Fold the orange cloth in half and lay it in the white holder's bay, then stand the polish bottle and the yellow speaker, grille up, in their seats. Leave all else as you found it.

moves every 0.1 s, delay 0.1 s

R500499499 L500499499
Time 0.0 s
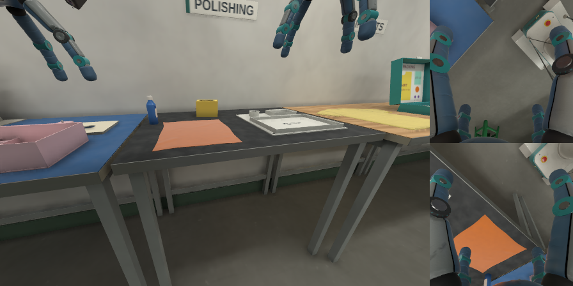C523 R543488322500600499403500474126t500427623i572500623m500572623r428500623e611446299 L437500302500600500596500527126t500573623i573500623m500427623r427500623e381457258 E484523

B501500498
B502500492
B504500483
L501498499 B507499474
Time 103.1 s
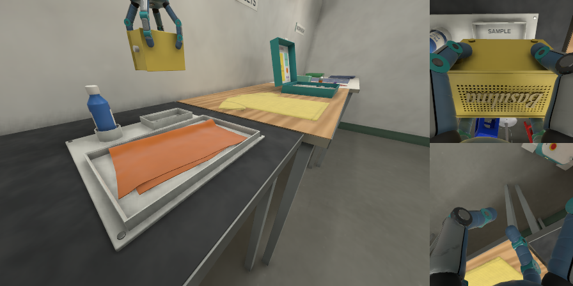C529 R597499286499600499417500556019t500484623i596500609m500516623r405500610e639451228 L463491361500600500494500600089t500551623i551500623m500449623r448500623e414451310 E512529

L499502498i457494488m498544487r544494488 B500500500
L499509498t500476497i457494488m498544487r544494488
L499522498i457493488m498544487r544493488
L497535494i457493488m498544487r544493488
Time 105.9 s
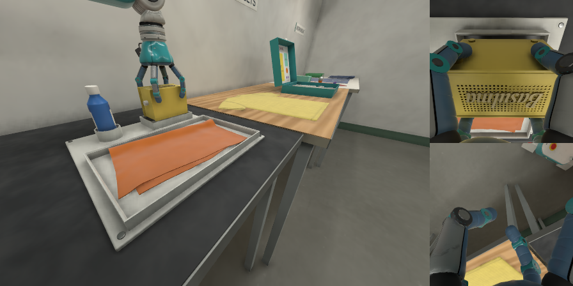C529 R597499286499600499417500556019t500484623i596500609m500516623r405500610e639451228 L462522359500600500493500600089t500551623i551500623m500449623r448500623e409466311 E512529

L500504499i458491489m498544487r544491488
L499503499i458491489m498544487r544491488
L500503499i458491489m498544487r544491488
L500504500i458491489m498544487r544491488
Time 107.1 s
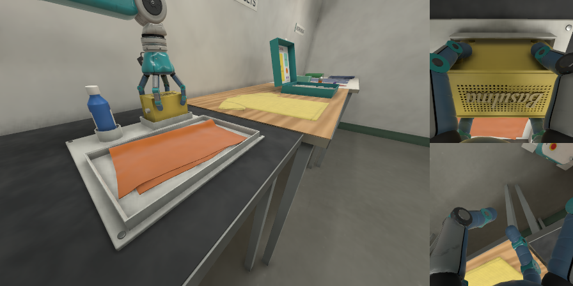C529 R597499286499600499417500556019t500484623i596500609m500516623r405500610e639451228 L462527359500600500493500600089t500551623i551500623m500449623r448500623e409468311 E512529

Lt500479498i458490489m498543487r544490488
Li458490489m498543487r544490488
Li458490489m498543487r545490488
L499499499t500484499i466496493m498534493r537496493
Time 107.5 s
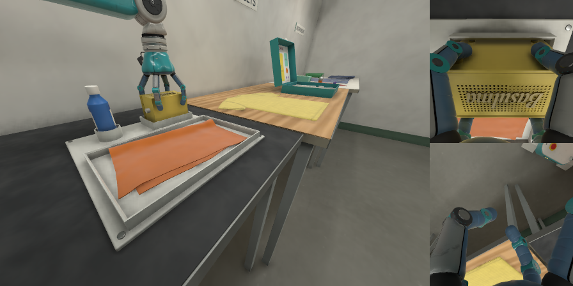C529 R597499286499600499417500556019t500484623i596500609m500516623r405500610e639451228 L462527359500600500493500600089t500551623i551500623m500449623r448500623e409468311 E512529

Lt500495500i488497500m499512500r512497500
Lt500501500i501500500m500499500r499500500
Lt500502500i502500500m500498500r498500500
Lt500503500i503500500m500498500r498500500
Lt500503500i503500500m500497500r497500500
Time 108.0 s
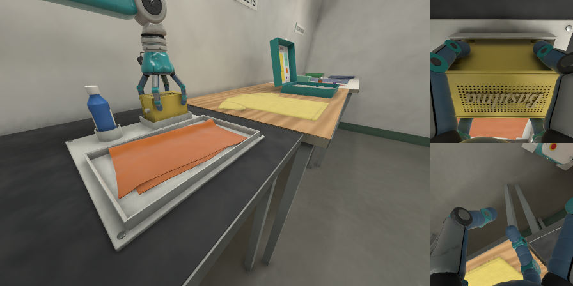C529 R597499286499600499417500556019t500484623i596500609m500516623r405500610e639451228 L462527359500600500493500600096t500555623i554500623m500446623r445500623e408468311 E512529

Lt500507500i507500500m500493500r493500500
Lt500507500i507500500m500493500r493500500
L500498499t500504500i505500500m500496500r496500500
Lt500500499i501500500m500499500r501500500
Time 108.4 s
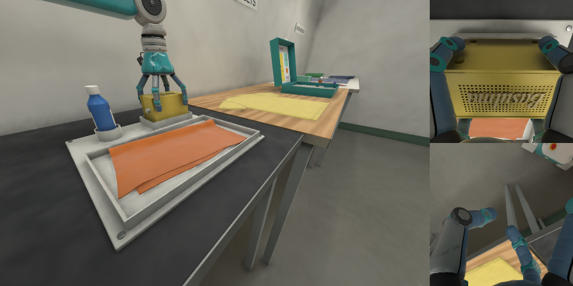C529 R597499286499600499417500556019t500484623i596500609m500516623r405500610e639451228 L462527359500600500493500600108t500561623i561500623m500439623r439500623e408468311 E512529

Lt500499500m500501500r502500500
Lt500499500
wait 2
L500490499t500508500i508500500m500491500r491500500
L500481499t500511500i512500500m500487500r487500500
L499467498t500510500r489500500
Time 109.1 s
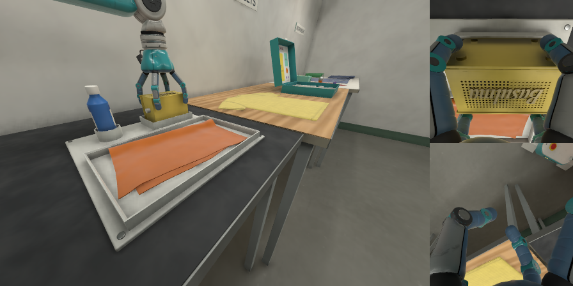C529 R597499286499600499417500556019t500484623i596500609m500516623r405500610e639451228 L462523359500600500493500600122t500567623i567500623m500432624r432500623e408466311 E512529

L498456495t500506500
L497451488t500502500
L496454479
L493462467
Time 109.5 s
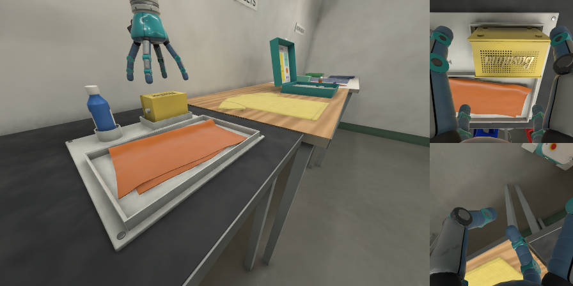C529 R597499286499600499417500556019t500484623i596500609m500516623r405500610e639451228 L461505354500600500493500600126t500573623i573500623m500427623r427500623e405457309 E512529

L491471458
L490477453499499501500
L491482455
L493487465
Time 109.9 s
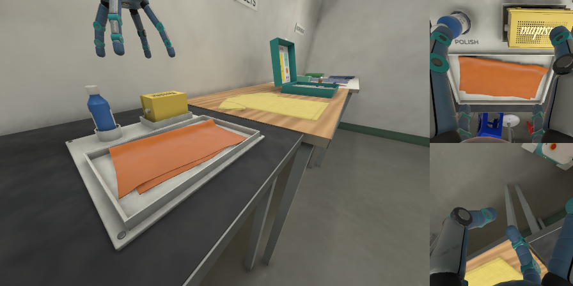C529 R597499286499600499417500556019t500484623i596500609m500516623r405500610e639451228 L457495336500600500492500600126t500573623i573500623m500427623r427500623e395451302 E512529

L495491477
L497495489
L499498496
hold
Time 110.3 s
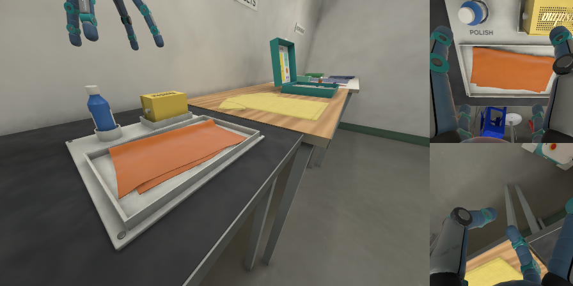C529 R597499286499600499417500556019t500484623i596500609m500516623r405500610e639451228 L456493330500600500492500600126t500573623i573500623m500427623r427500623e391450300 E512529

hold
hold
hold
hold
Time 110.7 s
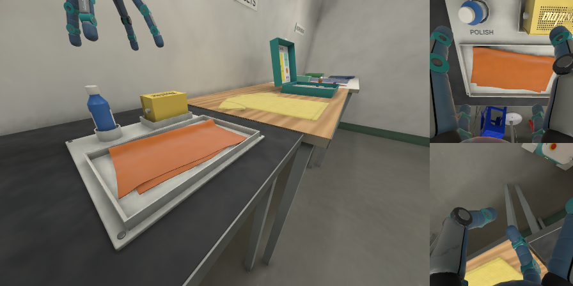C529 R597499286499600499417500556019t500484623i596500609m500516623r405500610e639451228 L456493330500600500492500600126t500573623i573500623m500427623r427500623e392450300 E512529

hold
hold
hold
hold
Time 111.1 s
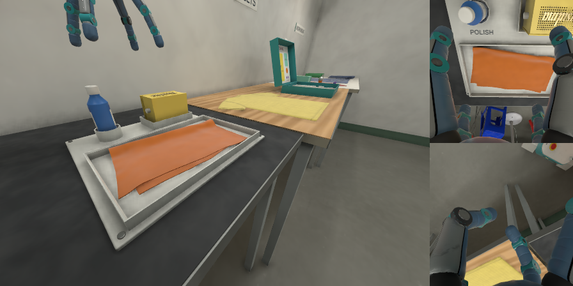C529 R597499286499600499417500556019t500484623i596500609m500516623r405500610e639451228 L456493330500600500492500600126t500573623i573500623m500427623r427500623e392450300 E512529

hold
hold
hold
hold
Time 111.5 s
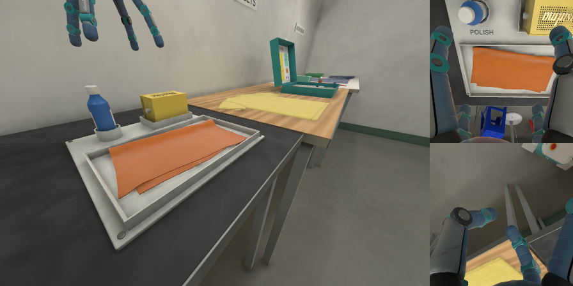C529 R597499286499600499417500556019t500484623i596500609m500516623r405500610e639451228 L456493330500600500492500600126t500573623i573500623m500427623r427500623e392450300 E512529

hold
hold
hold
hold
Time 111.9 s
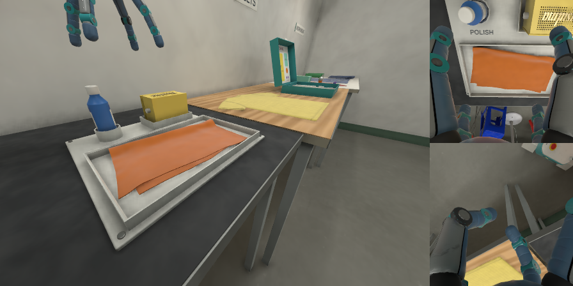C529 R597499286499600499417500556019t500484623i596500609m500516623r405500610e639451228 L456493330500600500492500600126t500573623i573500623m500427623r427500623e392450300 E512529

done
